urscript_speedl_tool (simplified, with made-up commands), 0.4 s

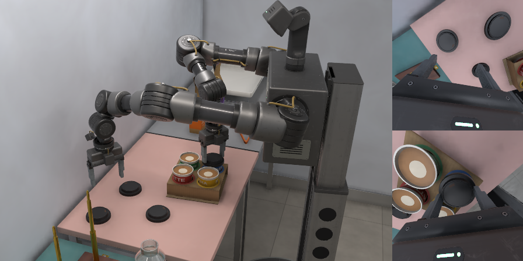R 73 949 1556, 0 100 0, 85 0 53, 73. L -304 900 1331, 0 100 0, 85 0 53, 94. Base. Camera 1058, 0 47 88, 100 -1 0

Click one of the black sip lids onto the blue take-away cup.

right: speedl(in_tool([0.000, 0.000, -0.018, 0.00, 0.01, -0.01]), a=5)
right: rq_move(51)
left: speedl(in_tool([0.000, 0.000, 0.000, 0.00, 0.00, 0.00]), a=5)
left: rq_move(38)
set_base([0.000, 0.000, 0.000])
